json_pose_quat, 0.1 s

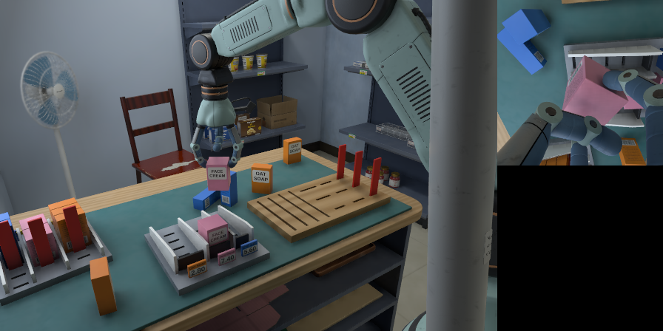R 514 138 1047, 0 0 -100, -79 61 0, 50, tips 0 28 102, 31 17 148, -32 17 148. Base. Camera -195 536 1378, 76 -52 -40, -57 -82 -3
{"arm": {"position": [0.514, 0.138, 1.047], "rotation": [0.001, -0.443, 0.896, -0.001], "gripper": 0.050, "thumb": [0.000, 0.028, 0.102], "index": [0.031, 0.017, 0.148], "middle": [-0.032, 0.017, 0.148]}, "base": [0.000, 0.000, 0.000]}

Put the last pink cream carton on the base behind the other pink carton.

{"arm": {"position": [0.503, 0.175, 1.042], "rotation": [0.005, -0.568, 0.823, 0.001], "gripper": 0.035, "index": [0.026, 0.016, 0.147], "middle": [-0.027, 0.016, 0.147]}}
